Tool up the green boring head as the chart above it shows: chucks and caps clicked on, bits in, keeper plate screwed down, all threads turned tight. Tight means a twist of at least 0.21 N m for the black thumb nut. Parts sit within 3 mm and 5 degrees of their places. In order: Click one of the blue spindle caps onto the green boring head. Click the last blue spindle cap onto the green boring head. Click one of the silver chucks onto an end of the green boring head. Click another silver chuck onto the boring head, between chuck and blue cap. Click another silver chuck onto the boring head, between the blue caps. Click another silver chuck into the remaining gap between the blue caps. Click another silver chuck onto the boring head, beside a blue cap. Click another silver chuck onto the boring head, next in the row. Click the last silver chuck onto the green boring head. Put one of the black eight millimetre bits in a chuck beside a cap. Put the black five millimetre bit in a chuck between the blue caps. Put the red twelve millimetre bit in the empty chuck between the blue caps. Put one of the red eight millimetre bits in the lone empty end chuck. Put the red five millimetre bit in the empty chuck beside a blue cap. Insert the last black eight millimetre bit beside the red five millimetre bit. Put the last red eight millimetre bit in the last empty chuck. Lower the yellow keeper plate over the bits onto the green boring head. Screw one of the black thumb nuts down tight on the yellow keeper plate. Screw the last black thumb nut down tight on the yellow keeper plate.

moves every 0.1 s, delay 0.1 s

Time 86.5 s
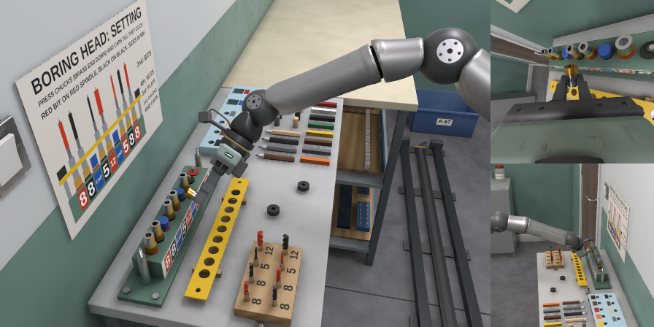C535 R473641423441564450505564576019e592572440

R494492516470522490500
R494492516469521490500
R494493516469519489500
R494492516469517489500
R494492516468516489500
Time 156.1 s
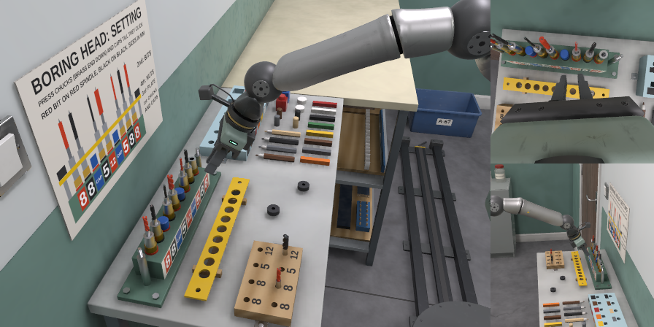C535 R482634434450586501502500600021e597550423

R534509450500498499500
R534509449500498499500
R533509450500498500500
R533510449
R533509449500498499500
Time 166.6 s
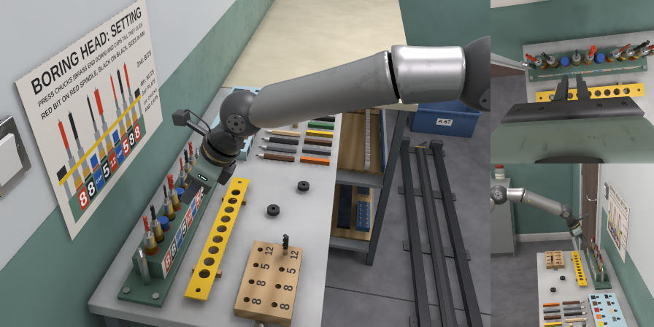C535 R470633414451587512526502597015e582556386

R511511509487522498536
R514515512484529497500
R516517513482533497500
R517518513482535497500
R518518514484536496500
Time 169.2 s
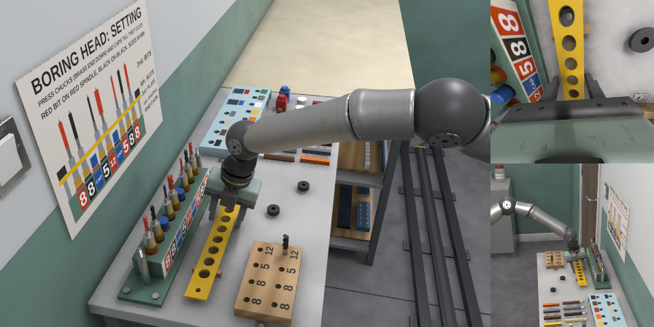C535 R486665430478597505595522479051e572572388

R500500500500500500460
R500500500500500500460
R500500500500500500460
R500500500500500500490
R500500500500500500490
R500500500500500500490
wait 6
R500500501
hold
hold
hold
R499488501e502497496
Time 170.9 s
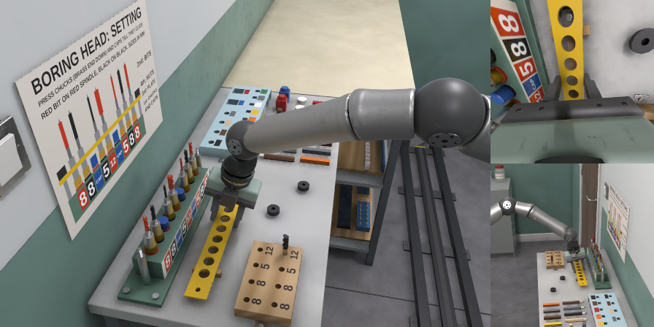C535 R486665430478597505595522479043e572572388

R497473501500500501500
R490454501500500502500
R483440504501500503500
R476437506501500504500
R470443507501500505500
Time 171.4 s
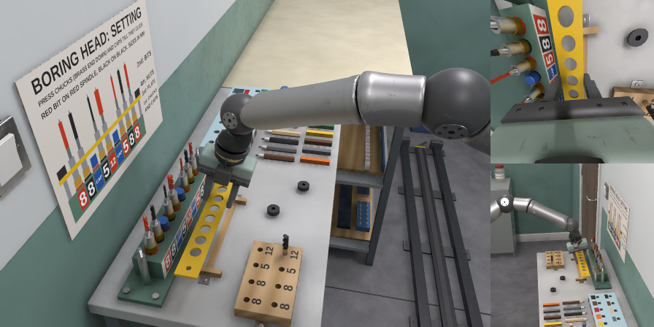C535 R480643431475597506594526479043e575567390

R467457508501500506500
R467470508501500506500
R471485507501500506500
R475496505501500505500
R484503503
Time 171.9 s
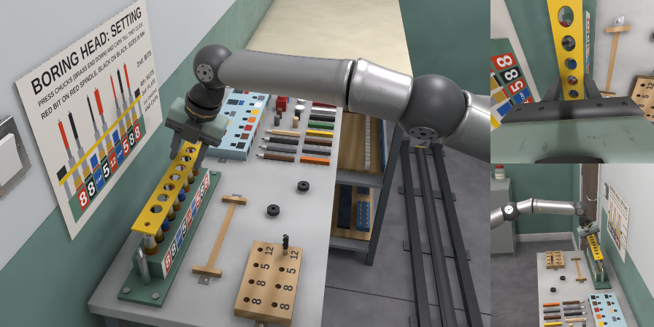C535 R465626435467594508592534480043e570577400

R492507502500499502500
R497504500
hold
hold
R499500499500501500500
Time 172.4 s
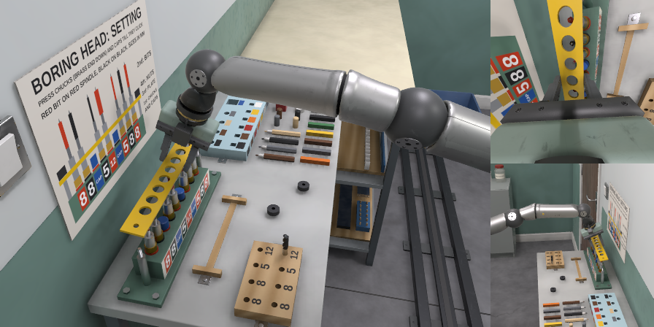C535 R461628436463593508591537481043e568583404

R498501499
R499505500
R500510500
R500515499499500499500
R500518499499500498500
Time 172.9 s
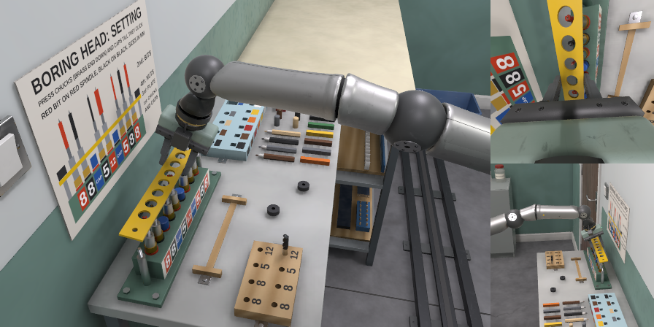C535 R460632435464593508591537480043e567585404

R500517500
R500514500500500499500
R500509500
R500505500
R501501500
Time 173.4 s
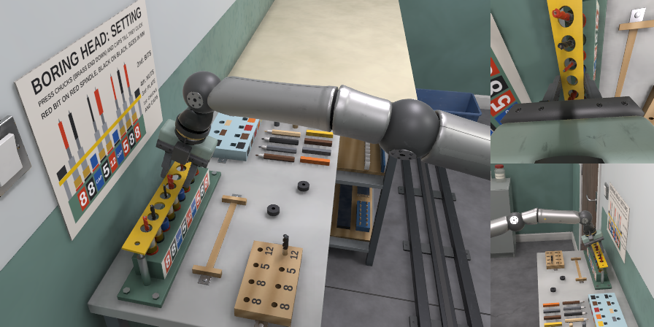C535 R460639436466594508591535480043e566588404

hold
R500500500
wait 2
R500501500
R500503500
R500504499
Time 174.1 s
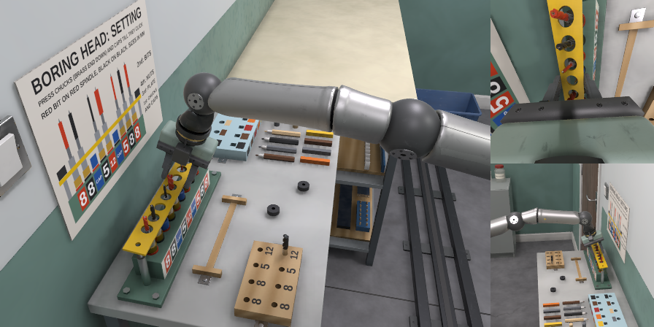C535 R460640436466594508591535480043e566588404

R500505499
R500506500
R500507500
R500507500
R500508500
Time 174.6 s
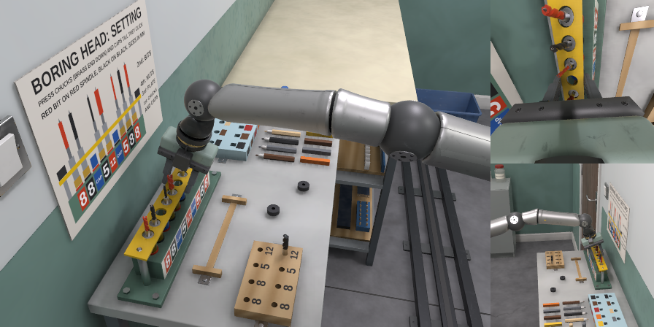C535 R460644435466594508591535480043e566588403

R500508500
R500506500
hold
hold
R500501500500500500510
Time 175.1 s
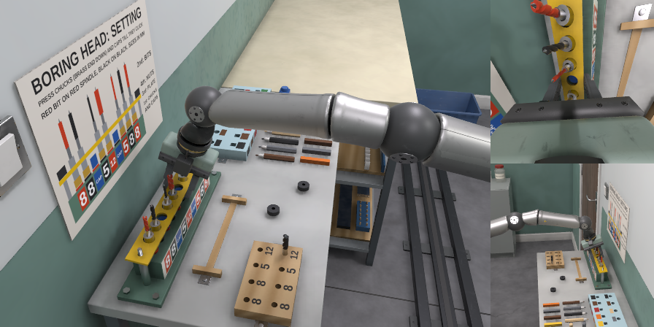C535 R460646435466594508591535480043e566589402

R500501500500500500507
R500501500
hold
hold
hold
R502495500
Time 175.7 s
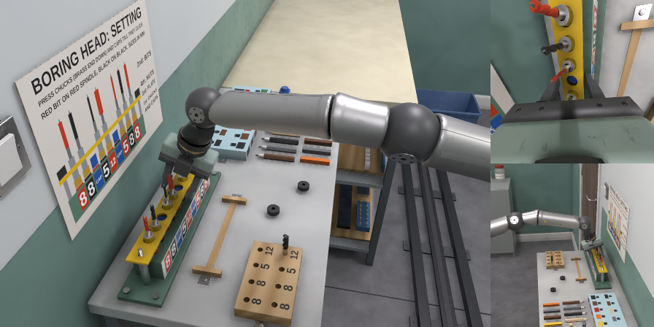C535 R460646435466594508591535480050e566589402

R505488499
R508478498
R512471498500499500500
R518471498502497500500e512466481
R524477498506493500500
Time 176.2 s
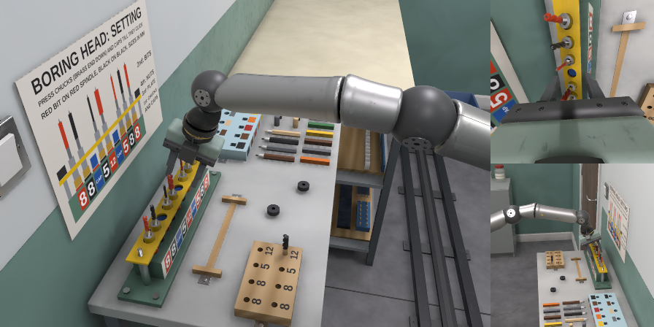C535 R465636435465594508592535481050e569580399

R531494499511487500500
R539509501516482500500
R546520501520478499500
R552525502523475498491
R555528503524474497500
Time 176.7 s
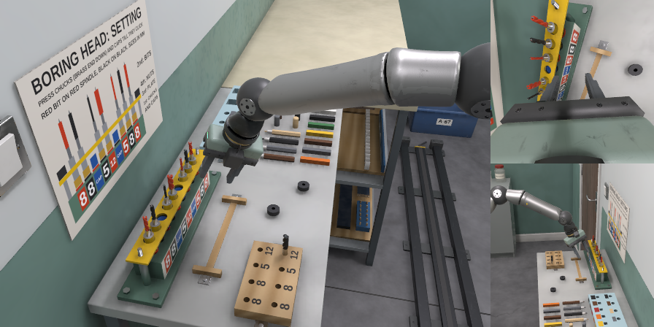C535 R485638435460589522591536521050e582557384

R555528502525475495500
R552527502524477494500
R548525502523479494500
R536521503518484495500
R522516502512490496500
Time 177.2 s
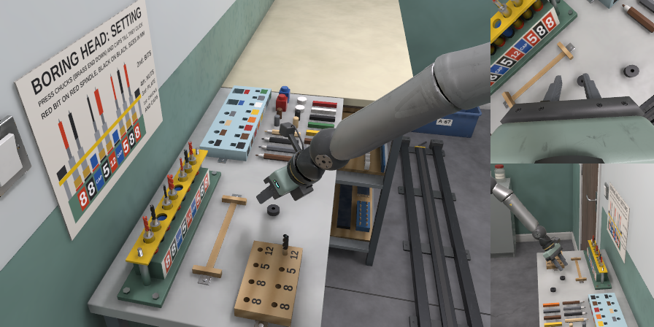C535 R514653436453578541571506571041e595544375

R511512503506495498500
R503508502502498499500
R500504502
hold
hold
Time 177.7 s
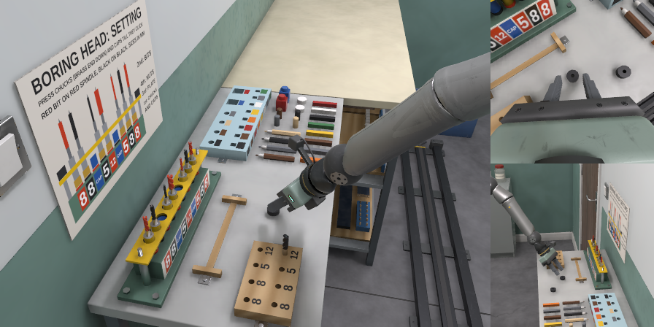C535 R517657437452577543567500574041e594545374

hold
R497505502
R495510504
R494515505
R494517505
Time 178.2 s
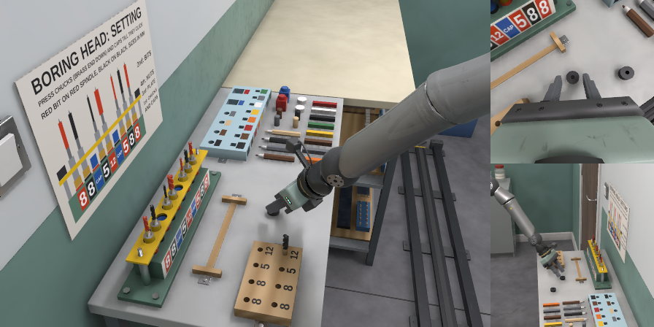C535 R515660439452577543567500574041e590548376

R495514504
R497509503
R498504501
hold
hold
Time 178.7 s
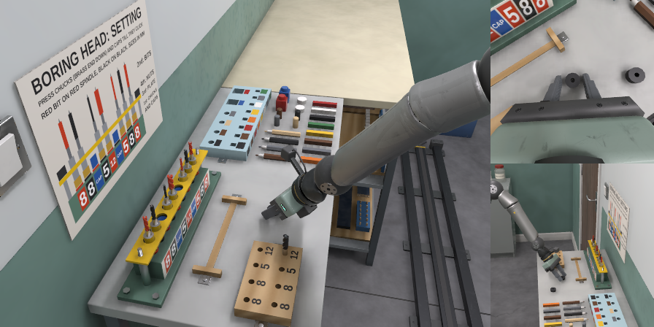C535 R513665440452577543567500574041e587551378

R500500501500500500460
hold
R500500500
hold
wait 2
R499494501
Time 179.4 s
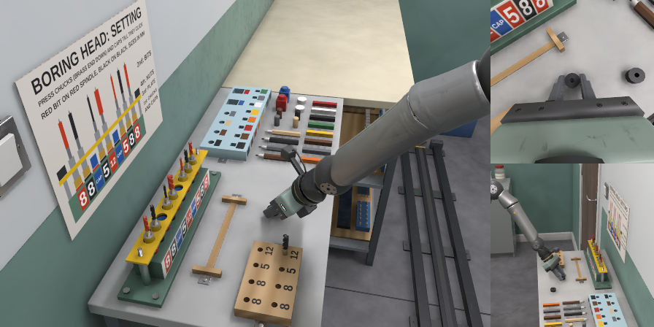C535 R513665440452577543567500574029e587551378

R496488502500498500500
R488481507499494498500
R480477513498489497500
R471476519498484497500
R465477522498481498500
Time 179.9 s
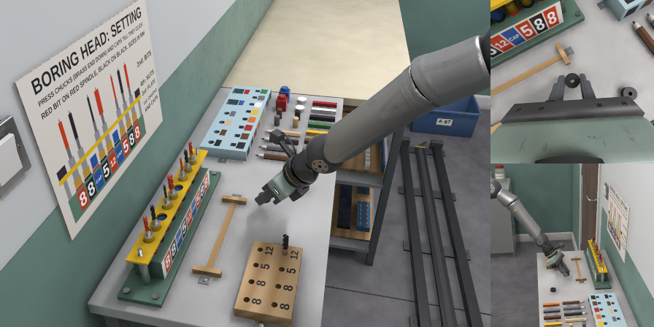C535 R507656444450579536558499582029e590547387

R460477525499478498500e507503566
R458475527499476499500e506512566
R456475527498475501500
R455473529499475502500
R457474528500477504500
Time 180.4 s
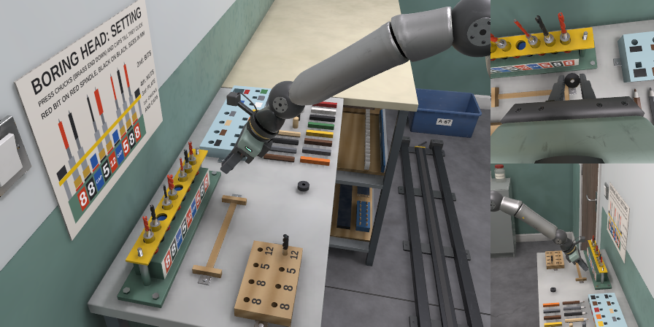C535 R484643458442581511518500598029e593551422

R460478524500479505500
R470486519500484504500
R480495513500489503500
R490501506500494502500
R496505502
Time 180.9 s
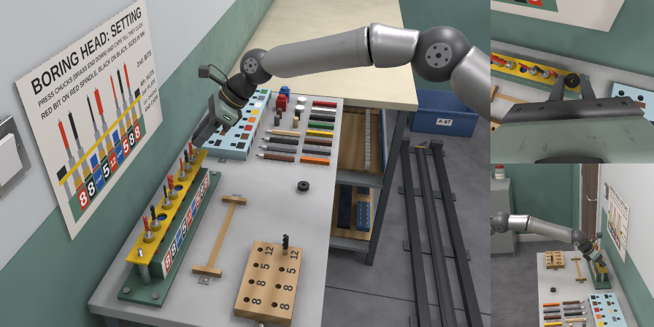C535 R468635469437577492488500599029e588571441

R499504499
hold
R500501500
hold
hold
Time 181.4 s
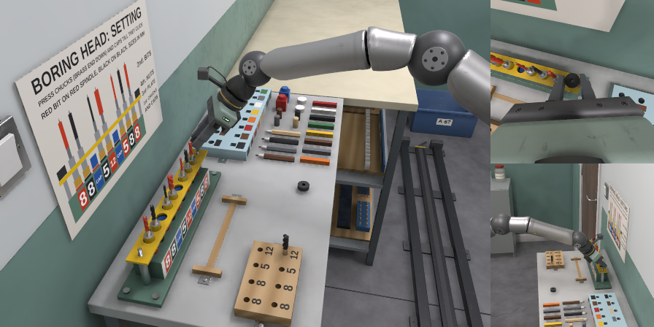C535 R467636469436577492487500599029e587573441

hold
R500501500
R500502500
R501504500
R501505500
R500506500
R500507500
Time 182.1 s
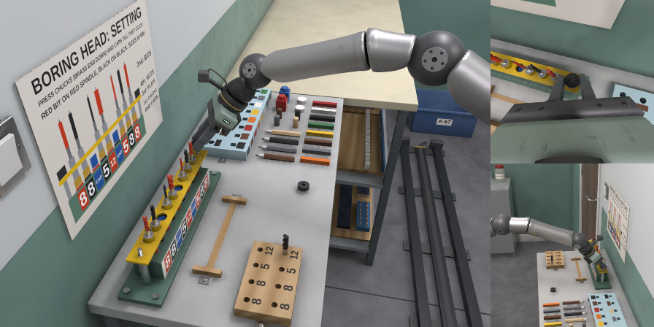C535 R467638469436577492487500599029e587573442

R500507500
R500505500
R500503500500503500500
R500501500500507500500
R500501500500512500500
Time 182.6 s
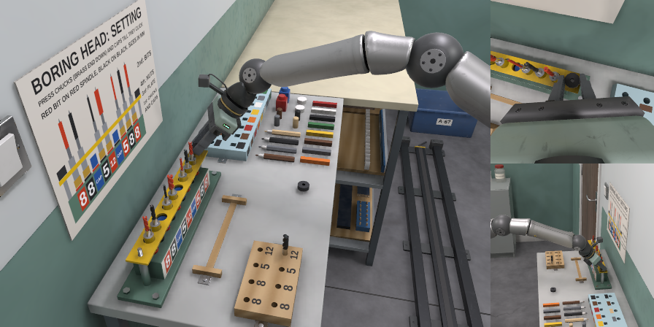C535 R467640469436577493489500599029e587574442

R500501500500516500500
R500501500500514500500
R500501500500509500500
R500501500500505500500
hold
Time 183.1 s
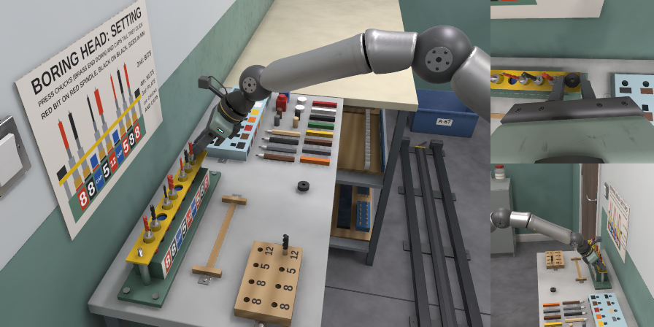C535 R467640469436577508513500599029e585568433

hold
R500501500500500500510
R500501500500500500503
R500501500500500501500
R501500501501499509500
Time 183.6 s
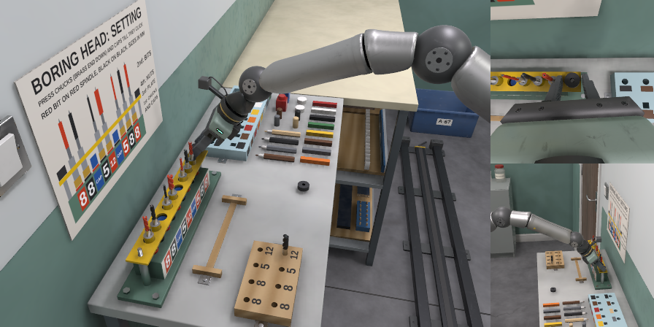C535 R467641469436577509513500599032e585568433

R503500502502499516500
R504500502503500519500
R504500502503500520500
R504501503503500520500
R501499503503500518500
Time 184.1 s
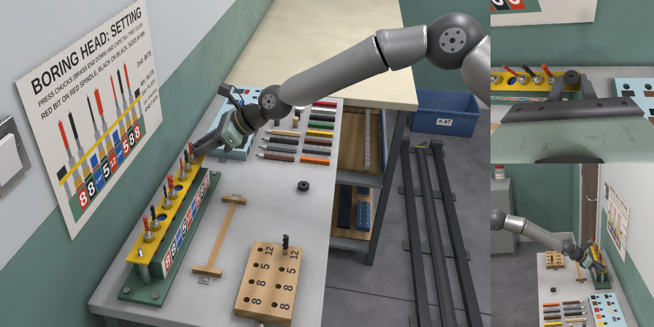C535 R469641469416553511513500599032e598569451

R486499505502501512500
R473499506
R477499502
R494500495500500500500
R514500491
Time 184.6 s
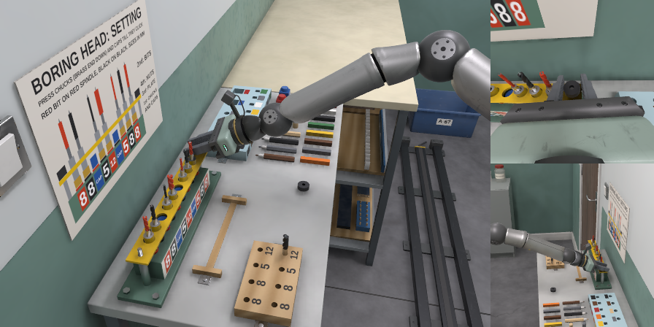C535 R462641470409540512513500599032e596578455

R527500494
R522500499
R506500505
R485501508
R472500506
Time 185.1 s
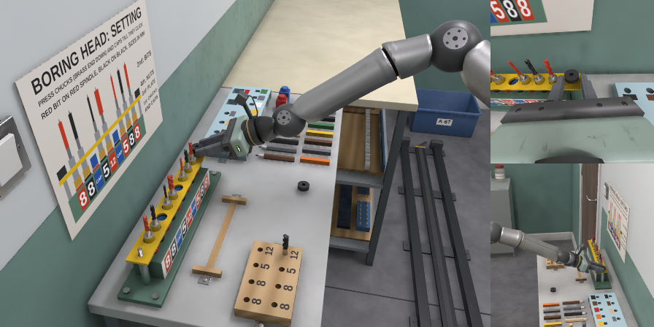C535 R468641469409541512513500599032e600576458

R478500501
R494500494
R514500492
R527500493
R523500499
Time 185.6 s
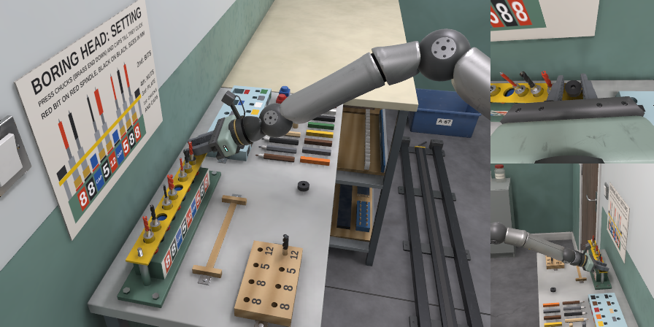C535 R464641469409540512513500599032e598576455

R507500506
R485501509
R472500506
R478500501
R494500495
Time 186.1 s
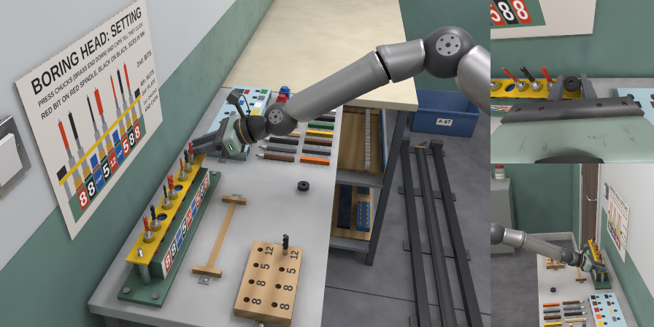C535 R463641470409541511512500599032e597577456

R514499492
R527499493
R522499499
R506500506
R486501508
